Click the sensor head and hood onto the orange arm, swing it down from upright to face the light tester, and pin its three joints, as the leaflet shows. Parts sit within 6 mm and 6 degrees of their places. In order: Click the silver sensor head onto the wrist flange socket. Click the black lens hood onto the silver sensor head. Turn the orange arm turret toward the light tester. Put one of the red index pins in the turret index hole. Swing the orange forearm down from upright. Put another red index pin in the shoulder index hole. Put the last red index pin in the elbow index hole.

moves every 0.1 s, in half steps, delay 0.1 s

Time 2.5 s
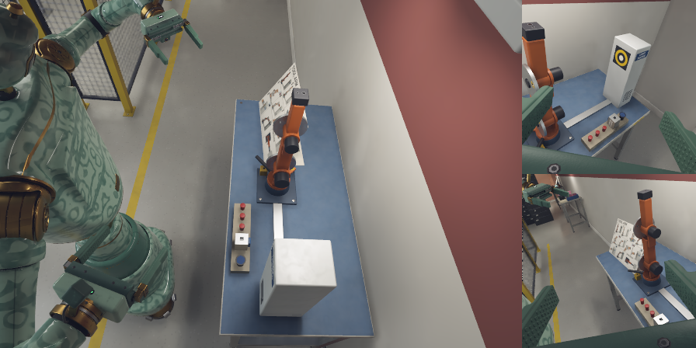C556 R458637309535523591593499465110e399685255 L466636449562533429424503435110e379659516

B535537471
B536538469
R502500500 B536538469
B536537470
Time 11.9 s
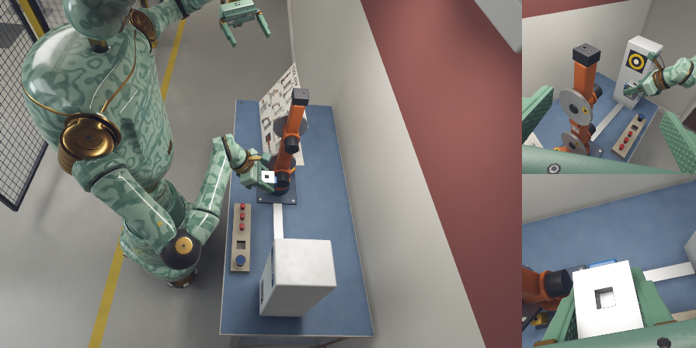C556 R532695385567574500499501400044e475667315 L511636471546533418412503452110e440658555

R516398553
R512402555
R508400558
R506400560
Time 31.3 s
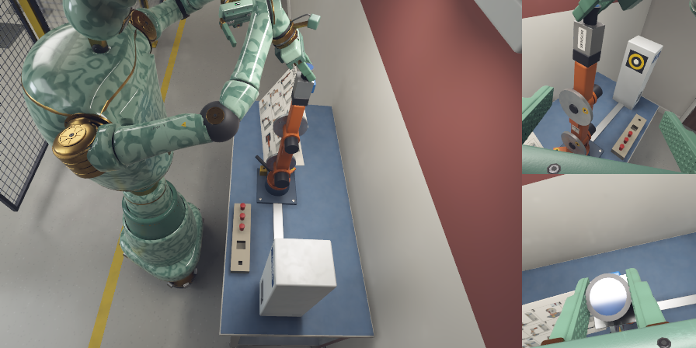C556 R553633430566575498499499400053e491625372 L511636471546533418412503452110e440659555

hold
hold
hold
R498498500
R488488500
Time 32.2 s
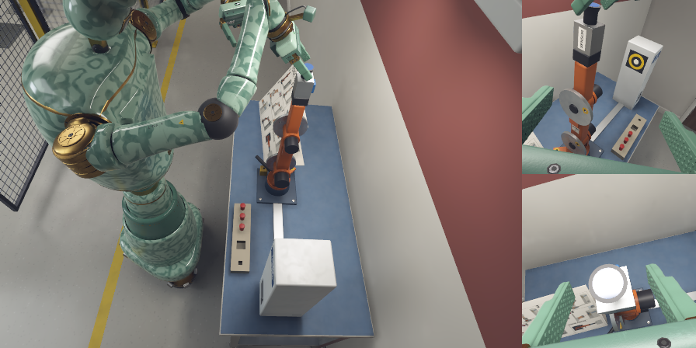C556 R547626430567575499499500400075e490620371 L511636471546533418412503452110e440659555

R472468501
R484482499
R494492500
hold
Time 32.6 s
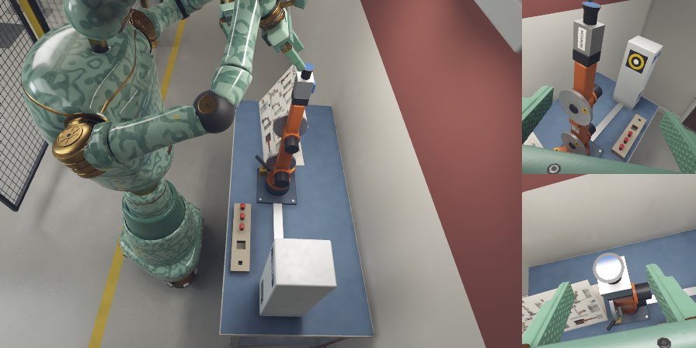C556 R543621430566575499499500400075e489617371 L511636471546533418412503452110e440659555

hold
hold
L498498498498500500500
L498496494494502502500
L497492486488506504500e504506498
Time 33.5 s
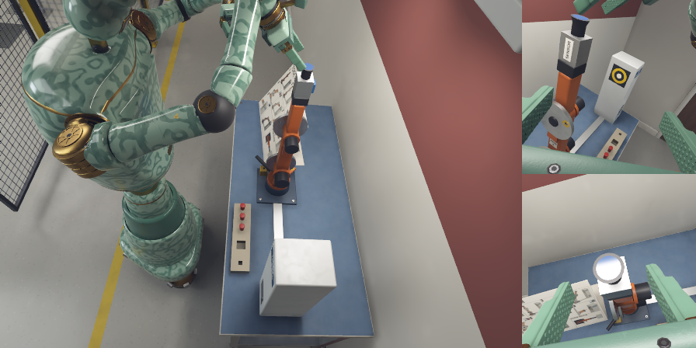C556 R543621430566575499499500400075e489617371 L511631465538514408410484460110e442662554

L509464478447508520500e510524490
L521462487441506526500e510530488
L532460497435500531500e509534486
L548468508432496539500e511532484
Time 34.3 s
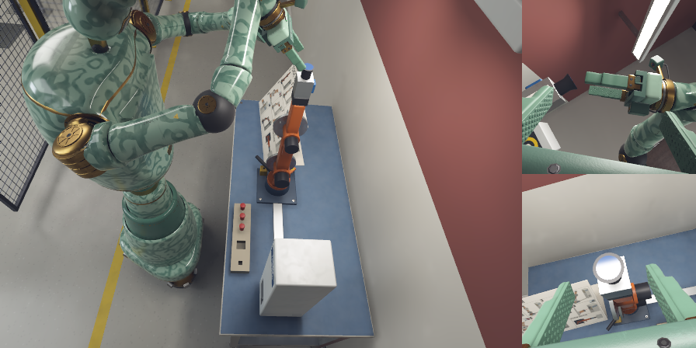C556 R543621430566575499499500400075e489617371 L534627470558460429446416503110e446675548

L601600540445476576500e503540478
L591634532451476582500e503540476
L577666519457478588500e501540476
L552686504466482591500e499538476
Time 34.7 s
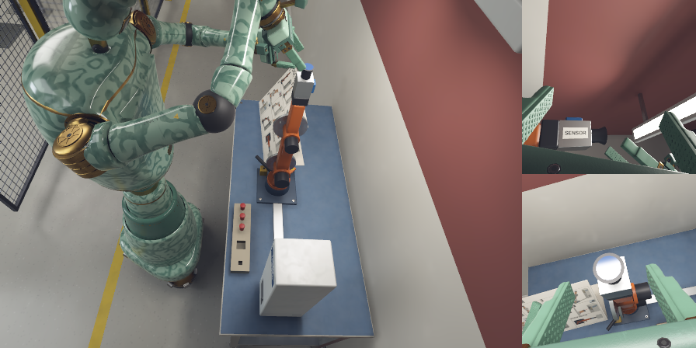C556 R543621430566575499499500400075e489617371 L552658476586484451499405530110e447683543

L526700491472486591500e497536476
L497702478478490589500e497534476
L473700471480494591500e497530478
L453694470478494591500e497526480
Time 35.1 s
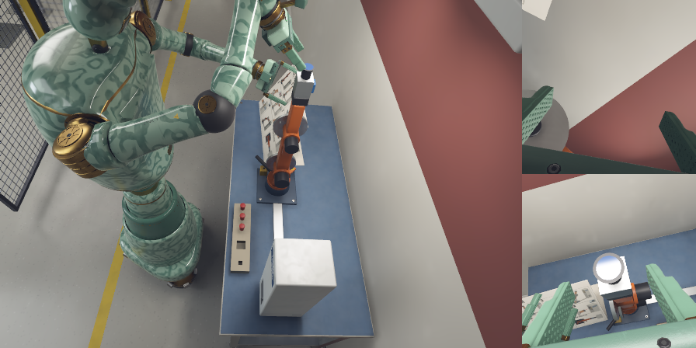C556 R543621430566575499499500400075e489617371 L550700471583534455554429546110e446690538

L435686471478490591500e497524482
L423668475481486587500e497522482
L419646481485484579500
L422618487487484568500
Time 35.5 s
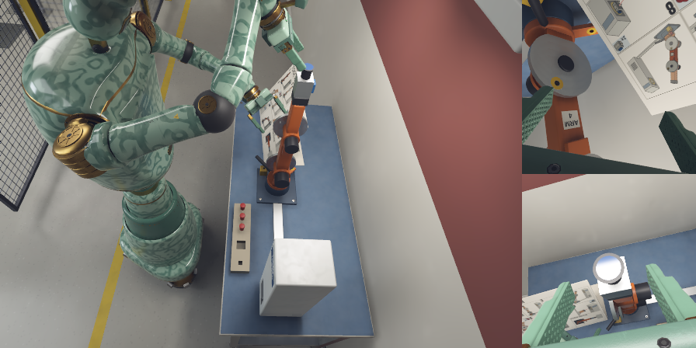C556 R543621430566575499499500400075e489616371 L534734466556570455577477560110e445695534

L430592491492486556500
L446562494494490542500
L466536495499494526500
L486514497500498512500
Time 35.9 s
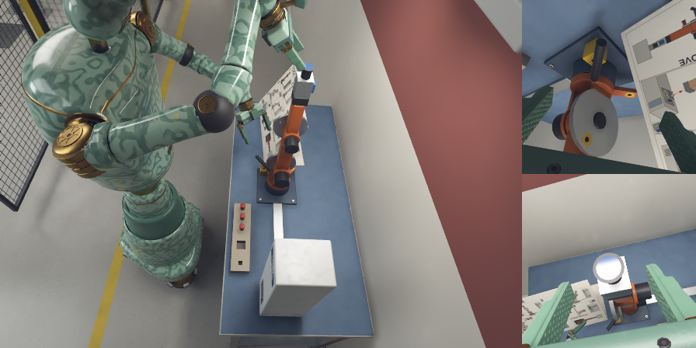C556 R543621430566575499499500400075e489617371 L524745465540580455576499566110e445696532

L496504500
hold
hold
L512522494502500498460
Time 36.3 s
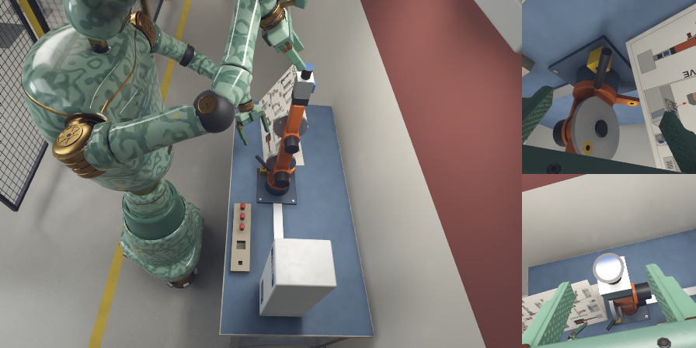C556 R543621430566575499499500400075e489617371 L524746465538581455575500566110e445696532

L528548489502500498460
L543570484500500500460
L549580482500500500460
L549584482500500498460
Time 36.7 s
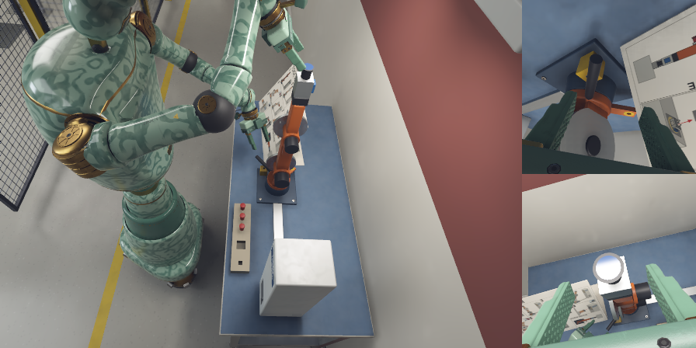C556 R543621430566575499499500400075e489617371 L531759462538581455576500565036e450702523

L543574484500500498464
L523554485
L503534484
L483518483
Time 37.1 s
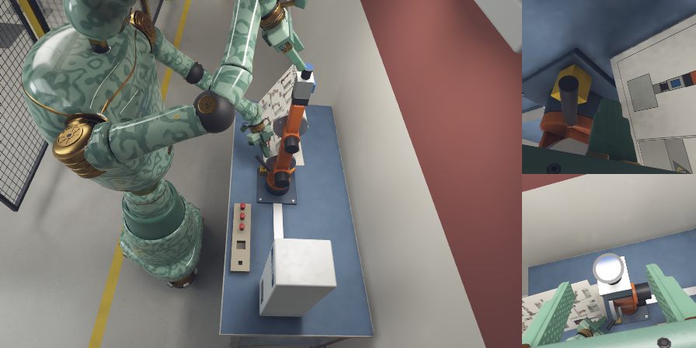C556 R543621430566575499499500400075e489617371 L536772458538581455576500565000e454705514

L469510479
L459506472502502500500
L451508464502506500500
L446512450500510500500
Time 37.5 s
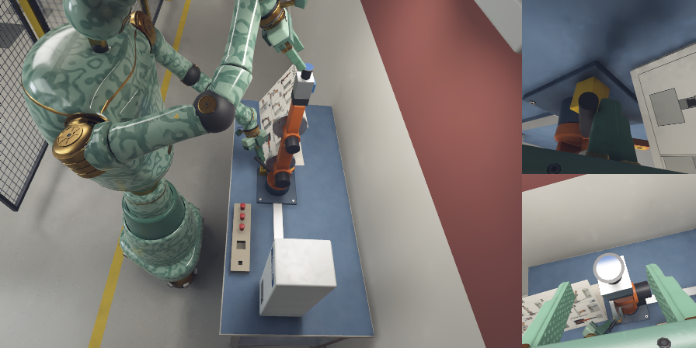C556 R543621430566575499499500400075e489617371 L528773452538581455577499563000e449707514

L446514442500512500500
L451512432500512500500
L459510430500510500500
L469506425500510502500
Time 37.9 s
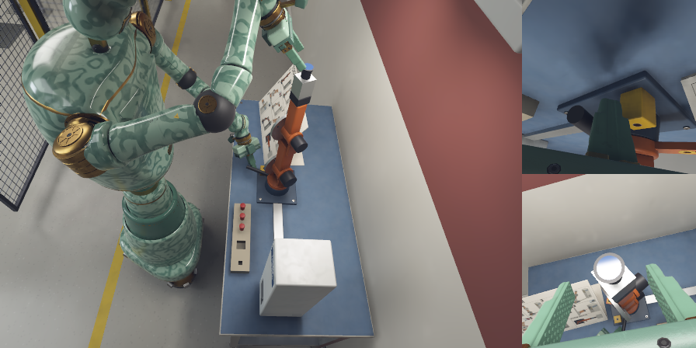C556 R543621430566575499499500400075e489617371 L519775440535581453582499558000e446711510

L477504423500512502500e504516454
L487500421500512500500
L495500422500510500500
L505496422498510500500
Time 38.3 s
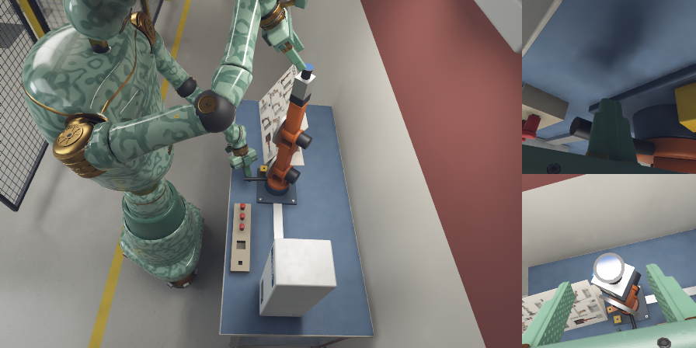C556 R543621430566575499499500400075e489617371 L518776426531581451585499552000e448713500

L511496424498512502500
L515494435498510500500
L514492449498506500500
L507492470498504500500
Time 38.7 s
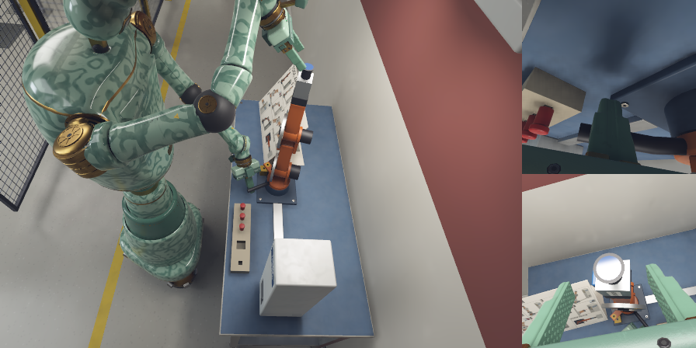C556 R543621430566575499499500400075e489617371 L520777414528582449588499547000e454712490

hold
hold
hold
L504494490
L509494484
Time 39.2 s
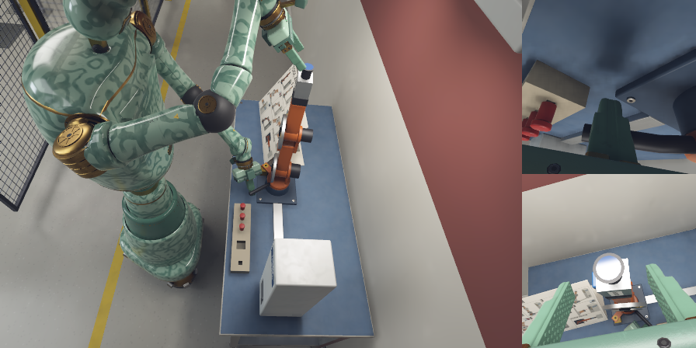C556 R543621430566575499499500400075e489617371 L521776412527581449589500546000e455712488

L511494480
L509494482498502498500
L506494488
L502492496
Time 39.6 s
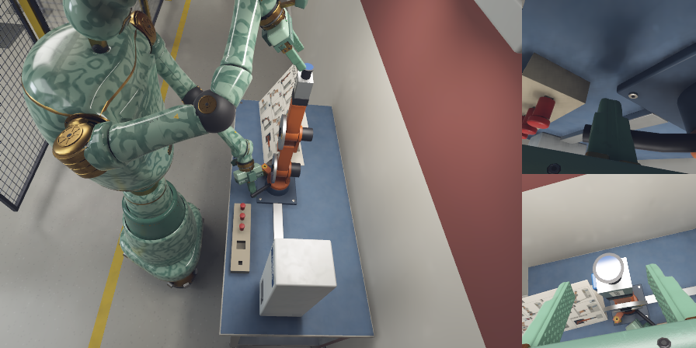C556 R543621430566575499499500400075e489617371 L522776410527581448589500546000e457711486

L494482508
L487466520
L485456527500500500500
L485456523500500500540
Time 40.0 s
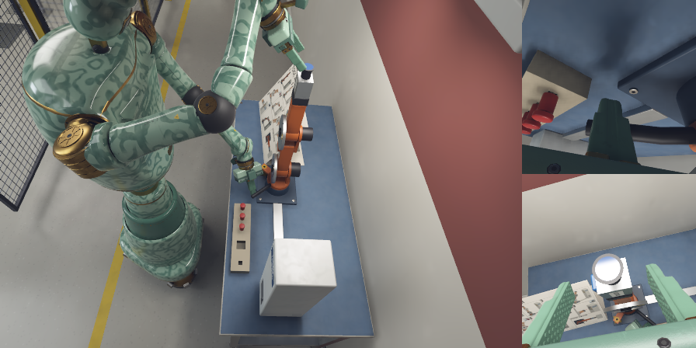C556 R543621430566575499499500400075e489617371 L520771413527581448589499546000e455712491

L486468509
L484480489
L479492467
L474498449
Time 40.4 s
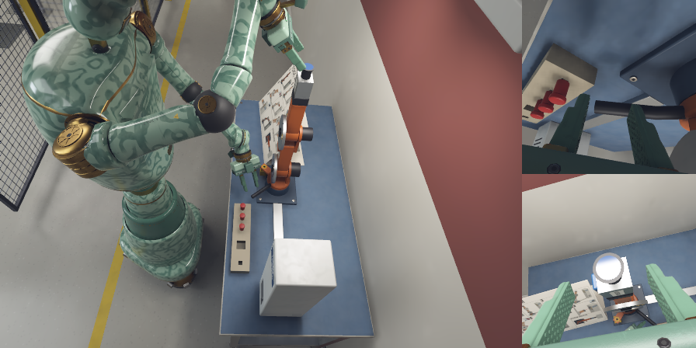C556 R543621430566575499499500400075e489617371 L518766413527581448589499546040e453712492

L471500435
L471500433
L476500447
L483500465
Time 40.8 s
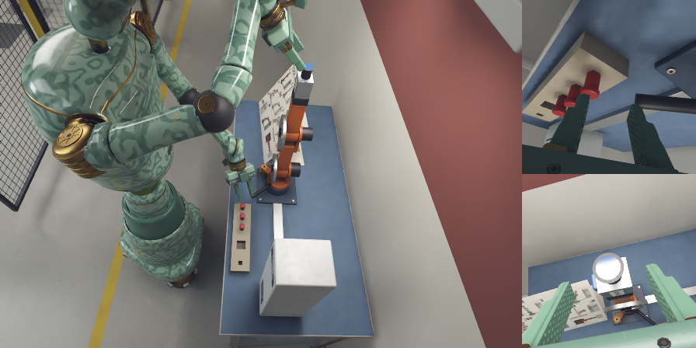C556 R543621430566575499499500400075e489617371 L512766400527581448589500546040e452714483

L491498484
L496498494
hold
hold
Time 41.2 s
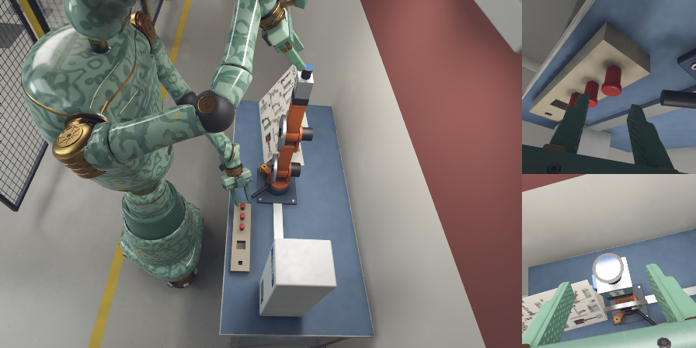C556 R543621430566575499499500400075e489617371 L510766397527581448589500546040e451714482

L502516494
L504532490
L504536488
L504530490
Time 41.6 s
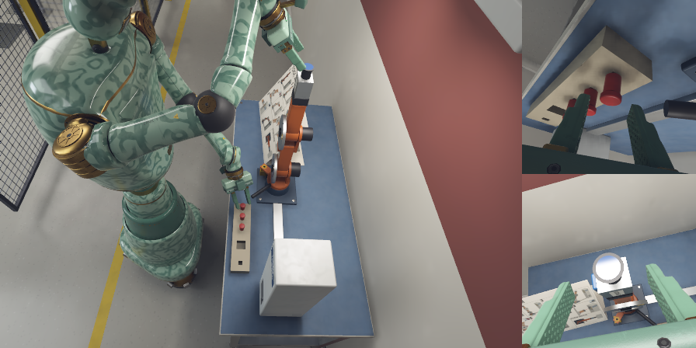C556 R543621430566575499499500400075e489617371 L511772395527581448589500546040e452714479

L504526492
L502520494
L500512496
L500506500
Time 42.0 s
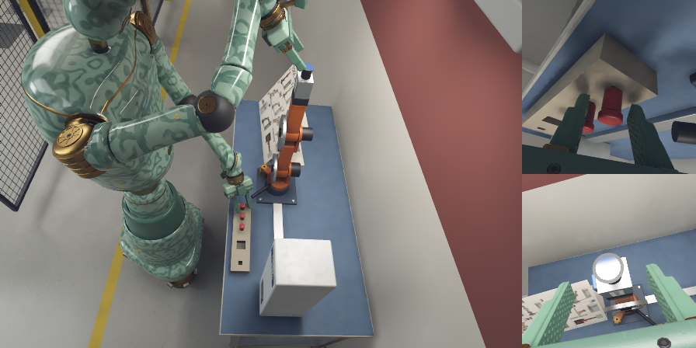C556 R543621430566575499499500400075e489617371 L512776393527581448589500546040e452714476

hold
hold
L500498500500500500460
L500500500
hold
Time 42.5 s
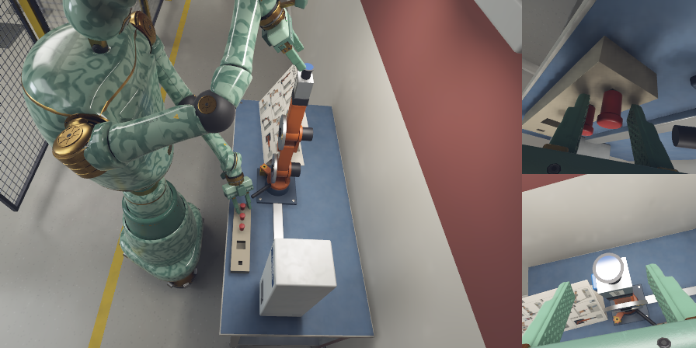C556 R543621430566575499499500400075e489617371 L512776393527581448589500546021e453713476

hold
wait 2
L500474500
L500448500
L500424502
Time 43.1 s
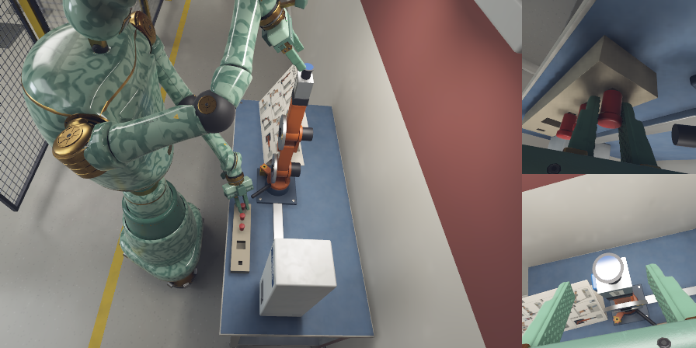C556 R543621430566575499499500400075e489617371 L512771394527581448589499546020e452714478

L500420506500498500500
L505430518500494500500
L513448533500488500500
L520468553498482500500
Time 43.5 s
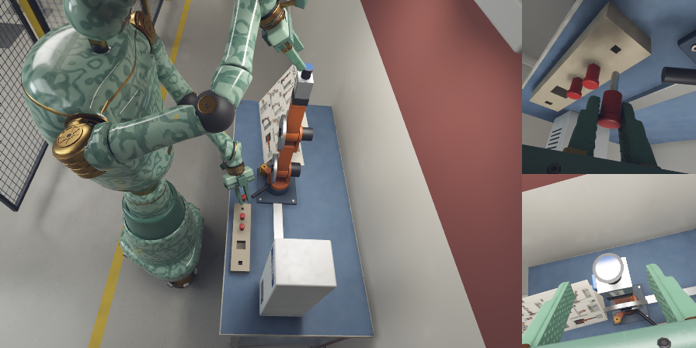C556 R543621430566575499499500400075e489617371 L513758396529581449588499548020e452714482

L527484571498476500500
L535494587500470500500
L538498600500466500500
L538500604500464500500
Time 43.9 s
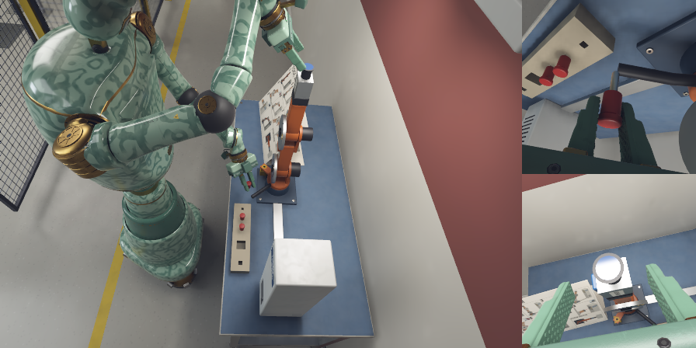C556 R543621430566575499499500400075e489617371 L520755415539581456575500566020e449715491

L538500602500466500500
L538500598500466500500
L538500594500468500500
L535508573500478500500
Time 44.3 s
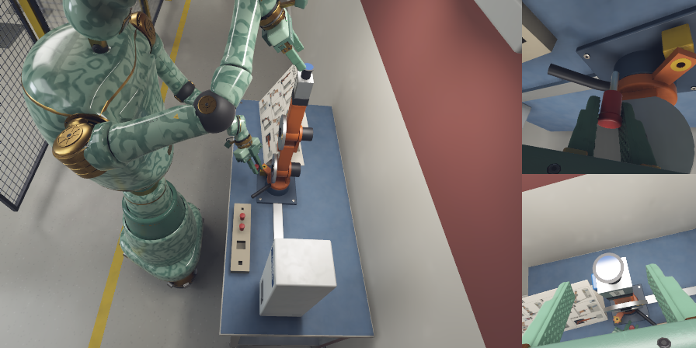C556 R543621430566575499499500400075e489617371 L528755436548581467556500583020e446714499

L532514549500488500500
L531516529
L525516517
L516510509
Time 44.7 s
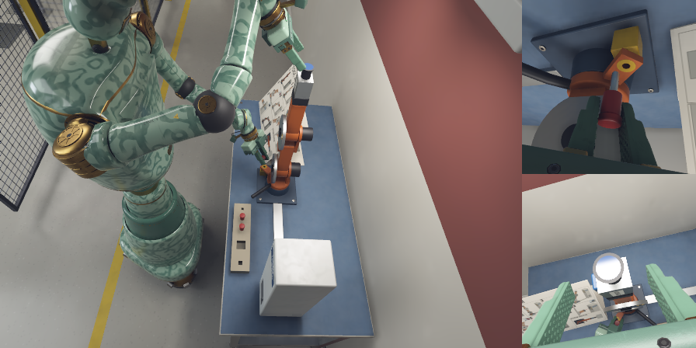C556 R543621430566575499499500400075e489617371 L535759444550581469552500585020e448713501

hold
hold
hold
hold
hold
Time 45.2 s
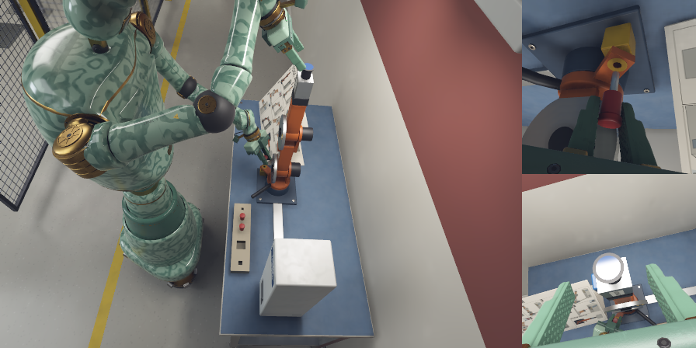C556 R543621430566575499499500400075e489617371 L536759444550581469552500585020e448713501

L498498498
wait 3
L502506500
L504512498502500498500
L504514498
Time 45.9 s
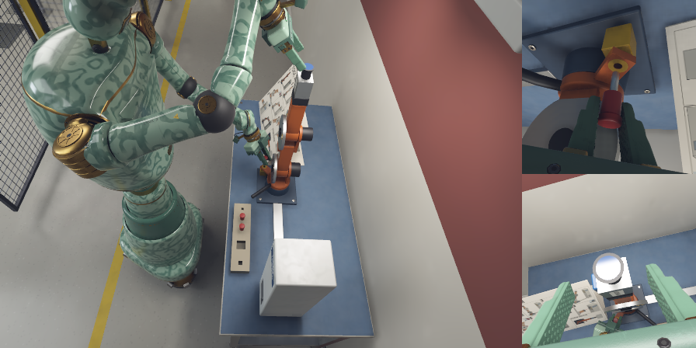C556 R543621430566575499499500400075e489617371 L536761444551581470552499585020e448713501

L500512500
L500512502
L498514502
hold
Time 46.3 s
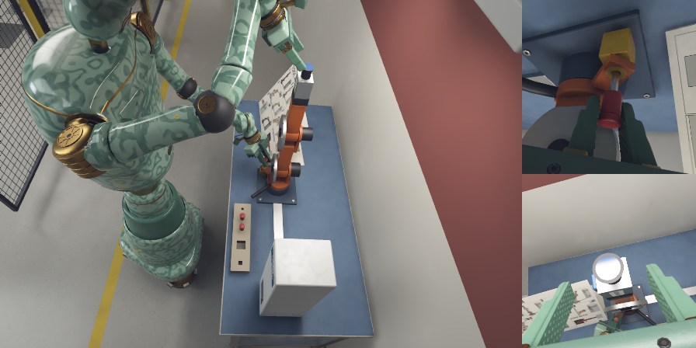C556 R543621430566575499499500400075e489617371 L536764444551581470552499585020e448713500

hold
L500500500
L500500500
L500500500
L500508500
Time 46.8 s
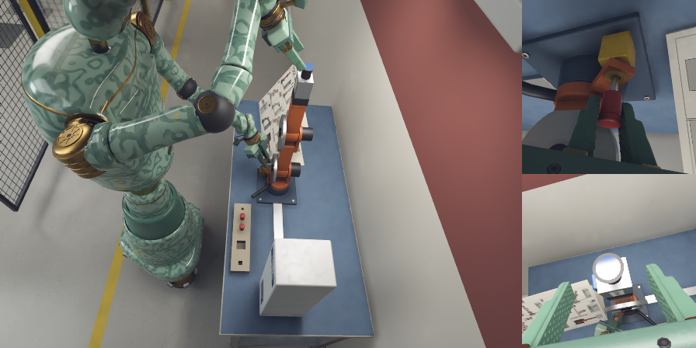C556 R543621430566575499499500400075e489617371 L536764444551581470552499585020e448713500

L500516500
L498520500
L498522500
L498524500
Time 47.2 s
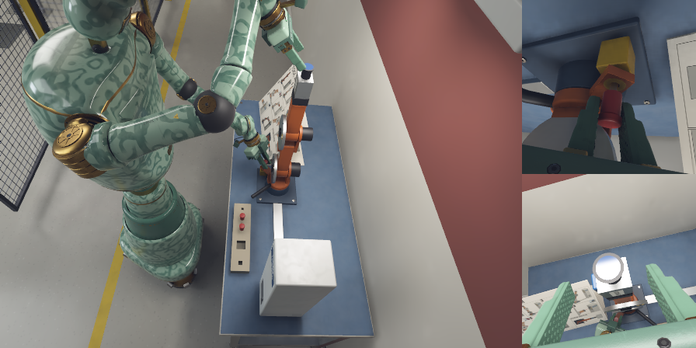C556 R543621430567575499499500400075e489617371 L536768444551580470552499585020e448713499

L498524500500500502500
L498524500
L498518500
L496504500
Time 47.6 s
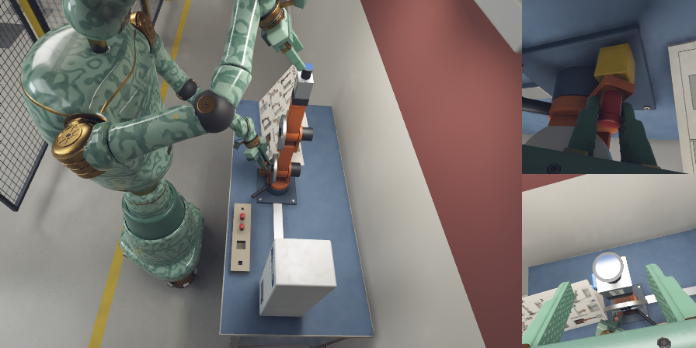C556 R543621430567575499499500400075e489617371 L536769444551580470552499586020e448713499

L496496500
hold
hold
hold
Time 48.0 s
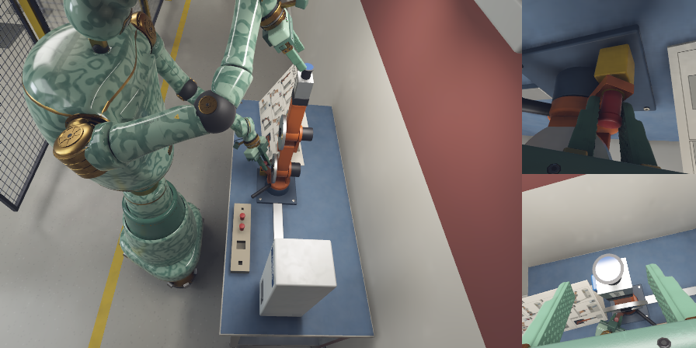C556 R543621430566575499499500400075e489617371 L536769444550581470552499585020e448714499

R492522500500500492500 L498496498500500500518
R488548500501500484500 L498498498
R486572497499500478500
R482586499499500474500 L498498502
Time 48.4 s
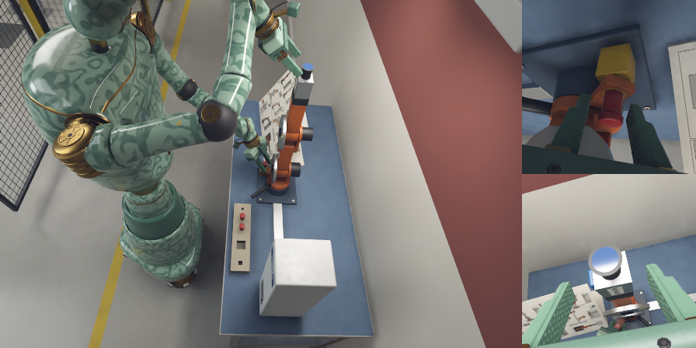C556 R541632430575566499499500400075e491623366 L536769443550581470552499585038e448714499

R480596501499500470500 L494478506
R480594501499500470500e513574478 L486454507
R486588501499500474500e509570484 L482446507
R494584502499500478500 L480452499
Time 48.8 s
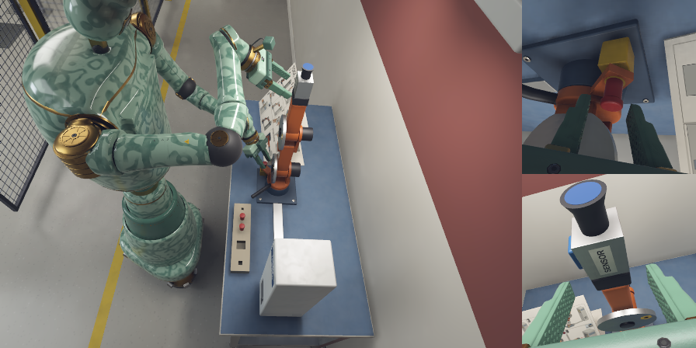C556 R538650430586550499499500400075e494638360 L534762445550581470552499585038e446714502

R510572500499500482500 L481466483
R526560499498500488500 L477486465
R544550498 L470498441
R554540498 L465506421
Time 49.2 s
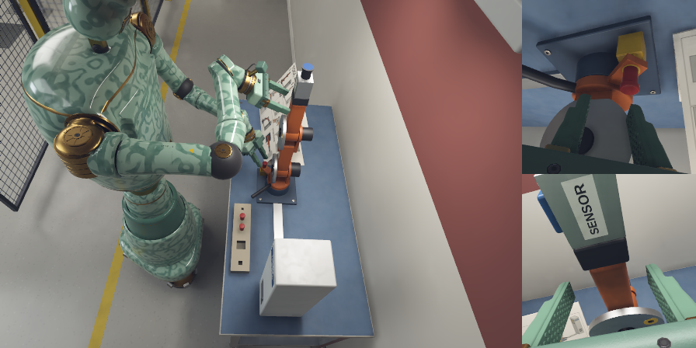C556 R543663430591542499499500400075e494646359 L529758438550581470552499585038e444715499

R550530498 L460508408
R542522498 L458510404
R534516499 L458510402500502500500
R528510499500498500460 L458514402500508500500
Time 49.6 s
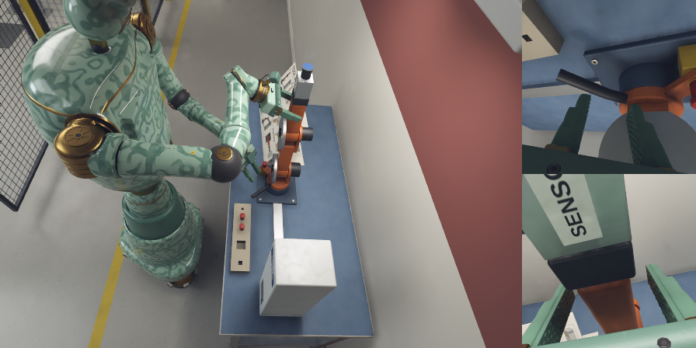C556 R553669430591542499499500400072e494648359 L519760415550581469553499585038e441718485

R516504501500498500460 L464512406500516500500
R506500500502500500463 L471512417500524500500
L477512427498530500500
R502500500500500500500 L482512437500534500500
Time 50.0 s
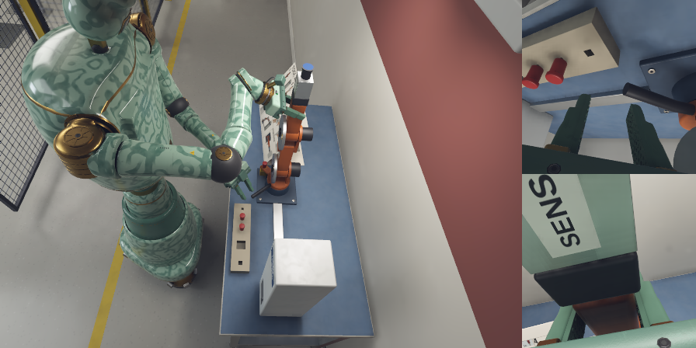C556 R554670430591542499499500400040e494648359 L513763398544581461567499574038e443718476

L486510447500536500500
L488510451500538502500
L492510460498534502500
L493508464498532500500
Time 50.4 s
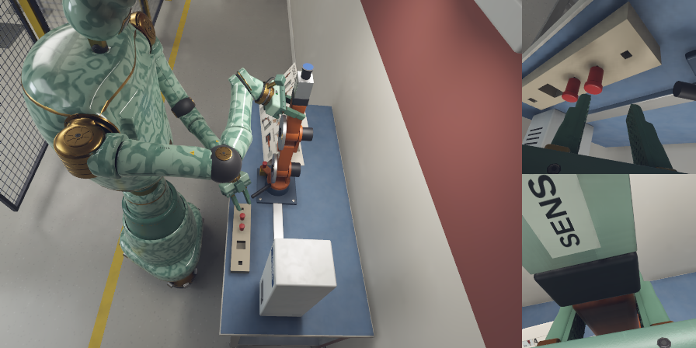C556 R554670430591542499499500400040e494648359 L511765389534581452582500557038e450715474

L493506472500524500500
L495504480500516500500
hold
L500500498500504502500
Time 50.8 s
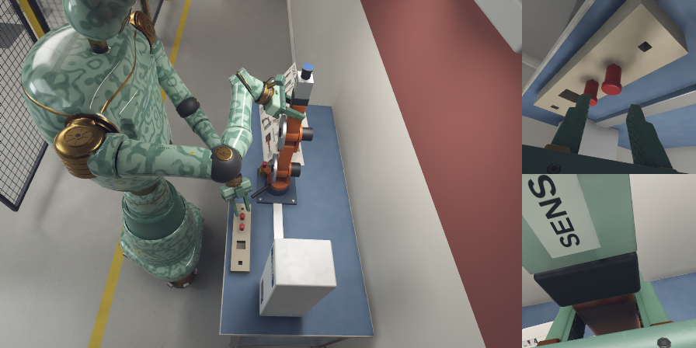C556 R554670430591542499499500400040e494648359 L510766385527581448589499546038e454713472

hold
L500500500500500500500
hold
hold
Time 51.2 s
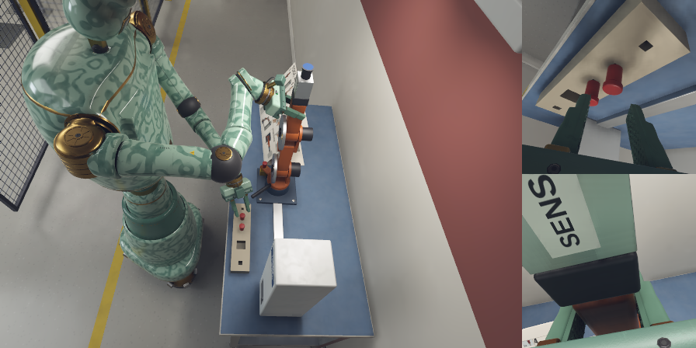C556 R554670430591542499499500400040e494648359 L510766385527581448589500546038e454712472

hold
hold
hold
L502500502
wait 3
R502500488508500500500 L502516494
